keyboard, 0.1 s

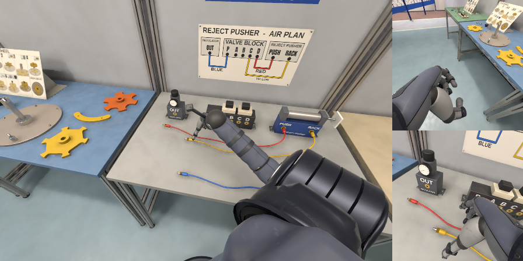R 5 545 550, -41 91 12, 27 0 96, 71, tips 15 -12 123, 16 105 124, 6 44 75, -10 40 66, -21 39 60. L -545 397 -52, 19 81 56, 97 -8 -22, 14, tips 17 -26 107, 17 -68 108, 7 -43 74, -10 -40 66, -21 -39 60. Base. Head -42 45. Camera 635, 0 71 70, 100 0 0

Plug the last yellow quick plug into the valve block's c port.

R> a2 f11 w1 x16
